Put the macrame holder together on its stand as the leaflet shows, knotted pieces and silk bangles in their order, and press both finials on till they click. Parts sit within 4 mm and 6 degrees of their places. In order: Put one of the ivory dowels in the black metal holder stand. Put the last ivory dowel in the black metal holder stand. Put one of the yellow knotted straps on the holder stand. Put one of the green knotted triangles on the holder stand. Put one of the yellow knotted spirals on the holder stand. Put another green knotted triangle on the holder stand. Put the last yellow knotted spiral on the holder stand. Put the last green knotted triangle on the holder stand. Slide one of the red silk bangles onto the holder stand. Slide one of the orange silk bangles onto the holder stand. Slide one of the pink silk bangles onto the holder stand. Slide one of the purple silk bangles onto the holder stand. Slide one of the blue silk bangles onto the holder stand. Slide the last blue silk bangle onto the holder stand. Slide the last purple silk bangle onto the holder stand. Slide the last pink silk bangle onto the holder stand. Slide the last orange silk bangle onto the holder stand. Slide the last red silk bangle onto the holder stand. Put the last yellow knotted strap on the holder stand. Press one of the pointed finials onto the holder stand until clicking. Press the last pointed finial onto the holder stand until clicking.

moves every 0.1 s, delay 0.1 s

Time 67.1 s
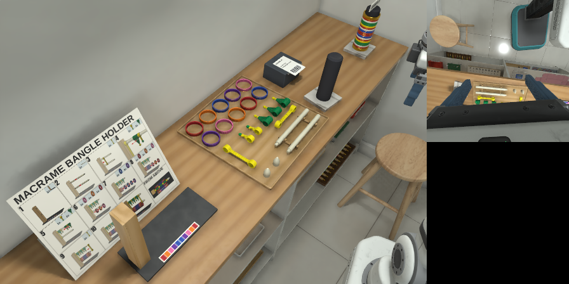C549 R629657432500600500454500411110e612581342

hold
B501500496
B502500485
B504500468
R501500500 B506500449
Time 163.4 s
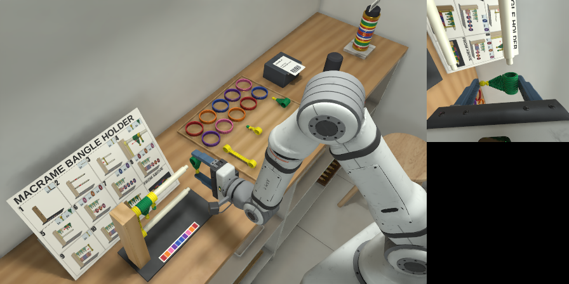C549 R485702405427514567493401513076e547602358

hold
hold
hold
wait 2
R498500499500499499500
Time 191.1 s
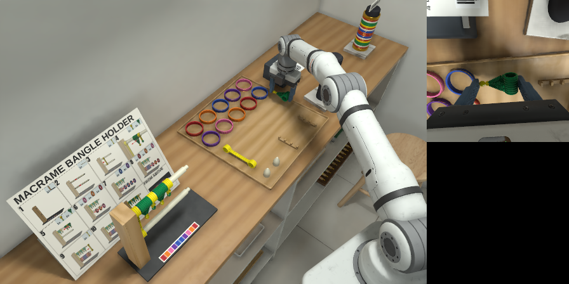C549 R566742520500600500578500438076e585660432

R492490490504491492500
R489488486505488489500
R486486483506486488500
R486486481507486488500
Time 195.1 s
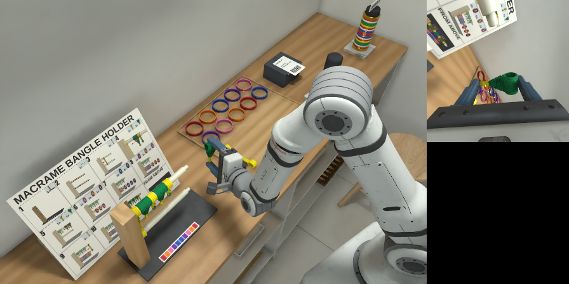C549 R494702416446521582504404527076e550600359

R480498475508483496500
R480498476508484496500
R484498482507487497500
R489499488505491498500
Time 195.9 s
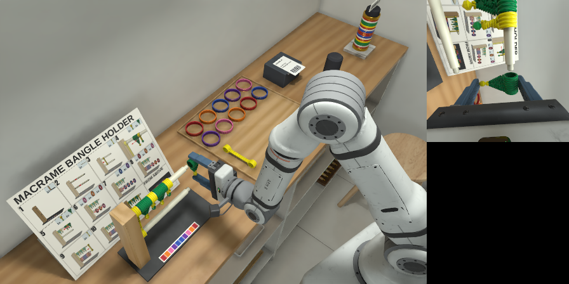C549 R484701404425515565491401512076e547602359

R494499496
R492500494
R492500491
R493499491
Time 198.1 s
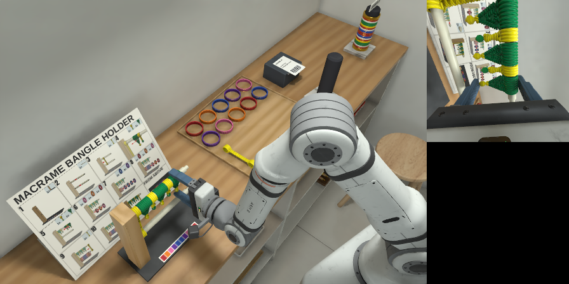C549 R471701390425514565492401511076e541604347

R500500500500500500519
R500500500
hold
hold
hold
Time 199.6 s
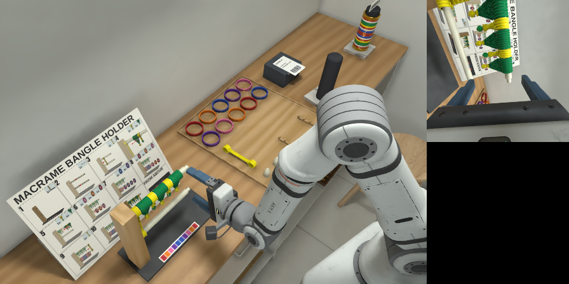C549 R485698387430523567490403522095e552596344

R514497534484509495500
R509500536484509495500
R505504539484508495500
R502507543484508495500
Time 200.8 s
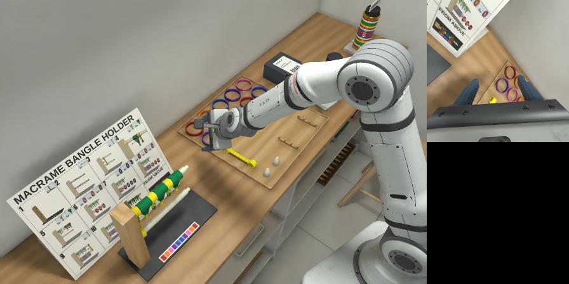C549 R490709440455577546492446584079e565596372

R494524548484501506500
R493525547484500508500
R493527545484499509500
R494528542485499510500
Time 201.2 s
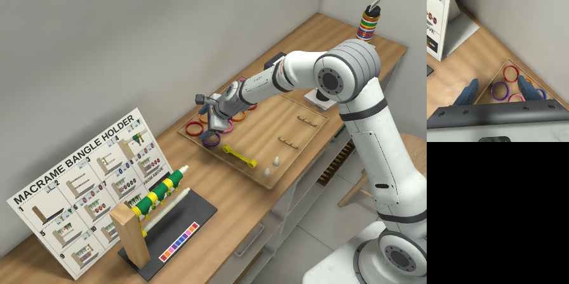C549 R488719460449582527497467594079e562609391

R494529539485499510500
R494529534486499511500
R494528529487499512500
R495522521490499510500
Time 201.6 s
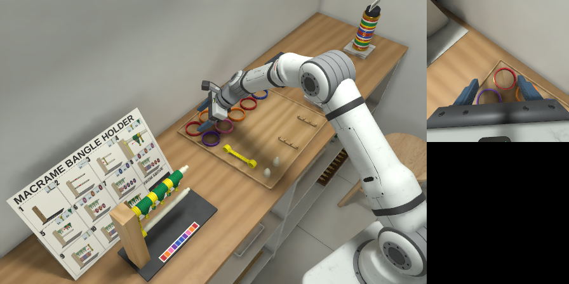C549 R485732477437578508499489599079e561629410

R496515513493499507500
R497506505
R499502501
hold
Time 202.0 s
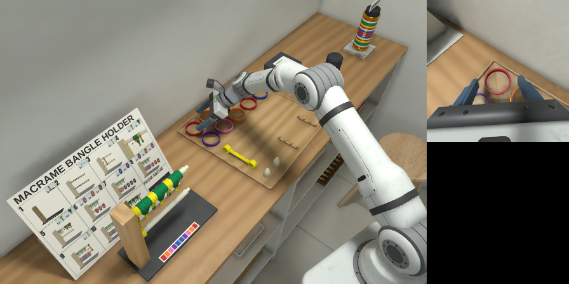C549 R484739483430571499498500600079e562642418

hold
R498503499500501500500
R496508498
R493514498
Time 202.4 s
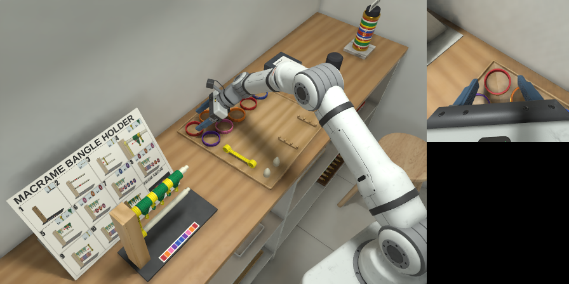C549 R483739483429571499499500600079e562642418

R491517499499500501500
R492518498
R493515498500500500500
R495509499
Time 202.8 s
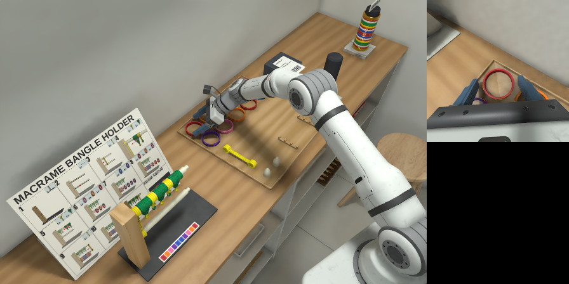C549 R480746482429570499499501600079e559648419

R497505500
hold
R500501500
R500500500500500500460
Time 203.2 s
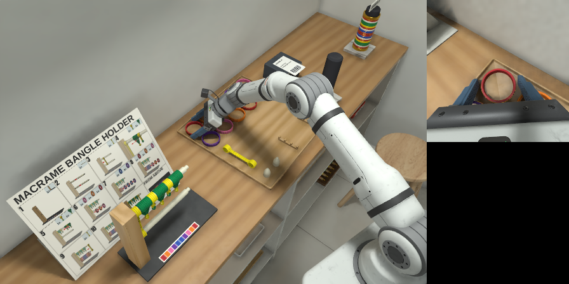C549 R479749482429571499499500600079e558650419

R500500500500500500460
R500500500500500500460
R500500499500500500460
R500499499500500500490
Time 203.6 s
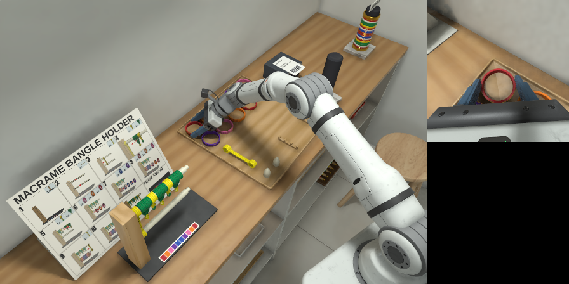C549 R479749482429571499499500600067e558651419

R500495500500500500490
R500490500500500500490
R501485500
R500482500
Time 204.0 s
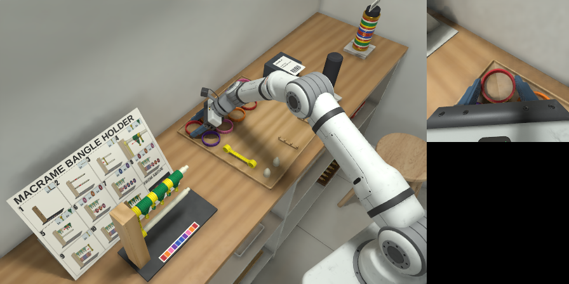C549 R479747482429571499499500600067e558649419

R500483500
R500488499
R500493500
hold
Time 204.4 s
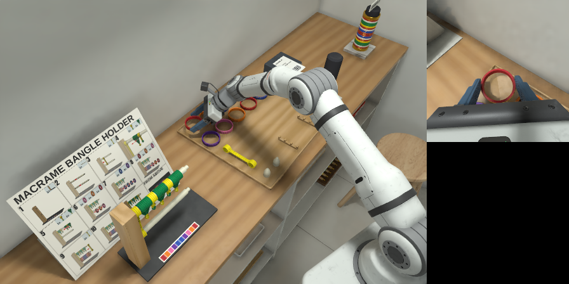C549 R479741482429571499499500600067e559645417

hold
hold
R501497495498502501500
R501493490494503502500
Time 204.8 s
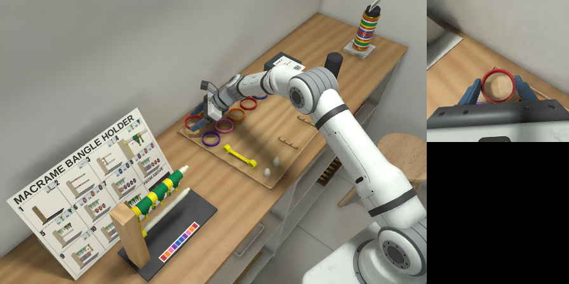C549 R479740482429570499499501600067e559645417

R502489482490505503500
R503487476486506504500
R503487471483507505500
R503489470483507505500
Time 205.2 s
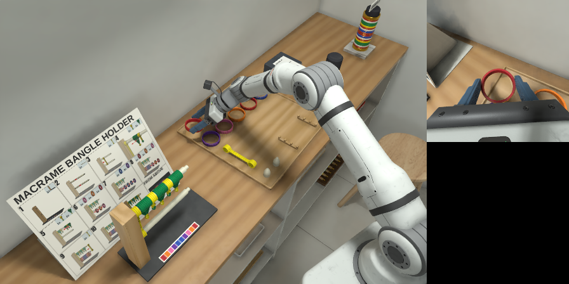C549 R479736474425566494507517598067e560639415

R503491469483507505500
R503492468483507505500
R503493468483507505500
R503495467482506505500
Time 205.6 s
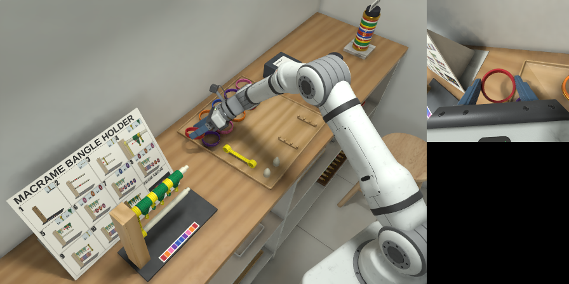C549 R481732461420558487515541590067e562633413

R503495467482506504500
R503495467483507504500
R503495467483507504500
R503496467483507505500
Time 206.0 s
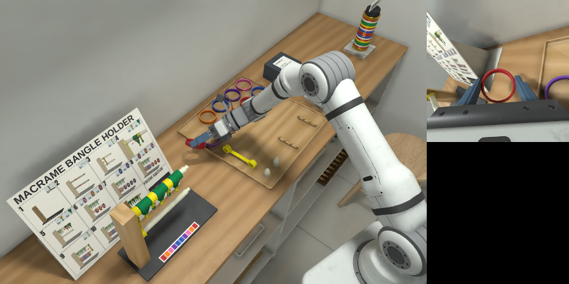C549 R482730447414548482520563575067e562628410

R503497467483506505500
R503497467483506504500
R503497467482507504500
R503497468482507504500
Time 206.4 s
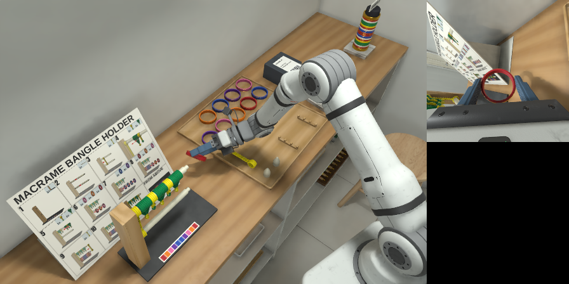C549 R483729433410538480522581555067e561625407

R502497469483507504500
R502497469483507504500
R501498470483507504500
R501498471483507504500
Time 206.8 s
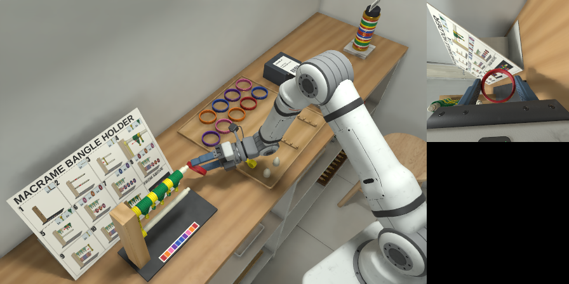C549 R484728420406527482521593530067e559624405

R500498472483507504500
R500497474483507505500
R499497477483507505500
R499498480484507504500
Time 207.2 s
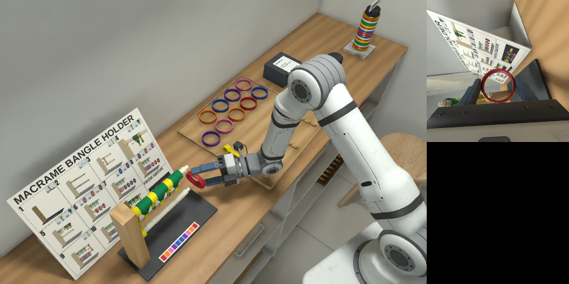C549 R484727409402517486517599504067e554625402

R498499485488506503500
R498499491492504502500
R499499496
hold
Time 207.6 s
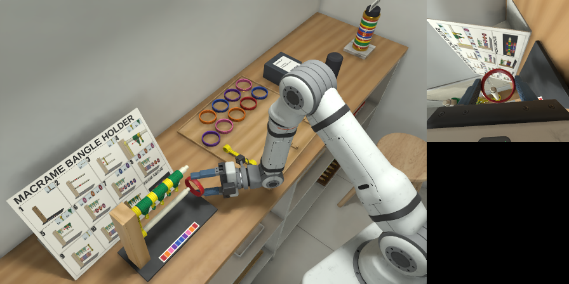C549 R483726404401511492512598487067e550627400

hold
R497500497
R493500493500500501500
R487501485
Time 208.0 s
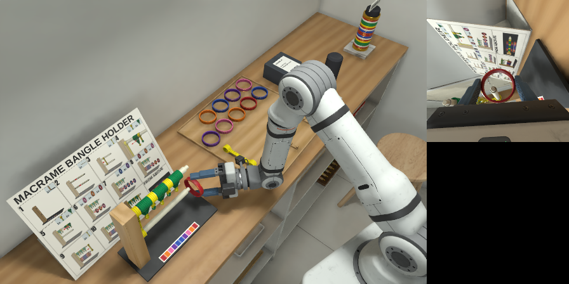C549 R482726403401511492512598487067e549627399

R482501478
R476500470
R472499465
R469499463
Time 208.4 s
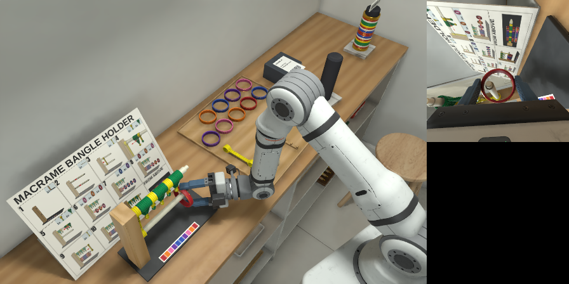C549 R473726393401510491512598487067e542628393

R469499462
R469500462
R470500463
R474500468
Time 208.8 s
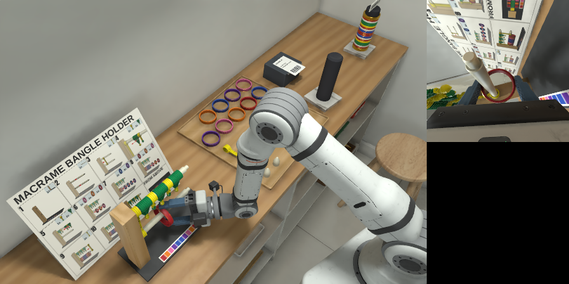C549 R460726377401510491512598487067e531628378

R480500474
R486501483
R492503490
R497502496
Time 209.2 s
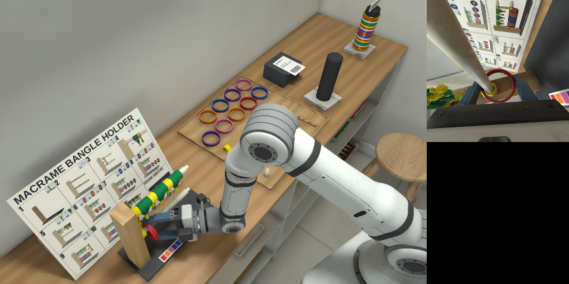C549 R452727367401511492512598487067e526629367

hold
R500500499
hold
R500500500500499500514
R500500500500499500513
hold
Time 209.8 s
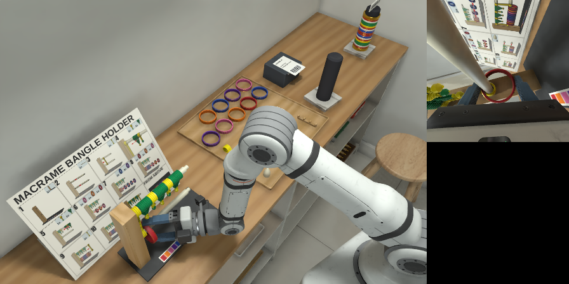C549 R452727367401510491511598487067e525629367

hold
hold
hold
hold
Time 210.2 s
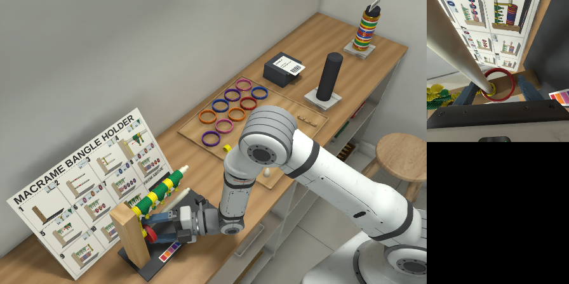C549 R452727367401510491512598487080e525629367

hold
hold
hold
hold
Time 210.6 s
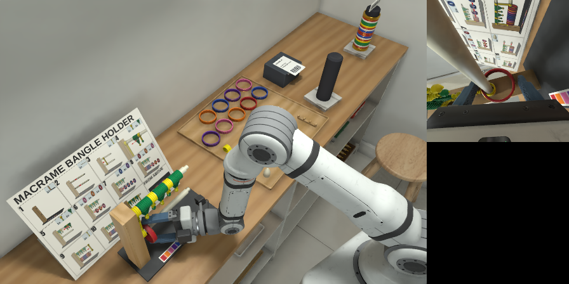C549 R452727367401510491512598487080e525629367

R508498494
R517497489
R529495487504498499500
R537494491508496498500
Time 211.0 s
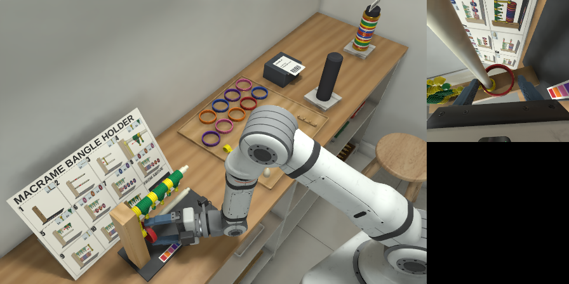C549 R455726365401510491512598487080e525628366

R539496506512493497500
R536499521515491497500
R536501533517490497500
R536501539518491496497
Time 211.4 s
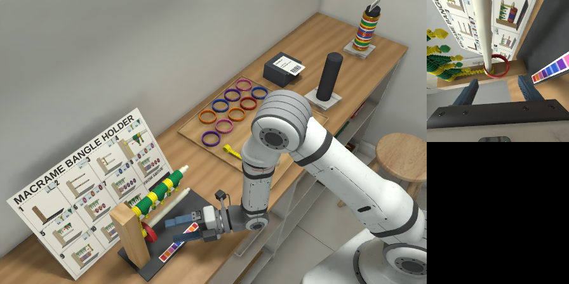C549 R470725366403516484516599504080e533622373

R536502543518492496507
R534502547517492496500
R530503550517492497500
R527503552517493497500
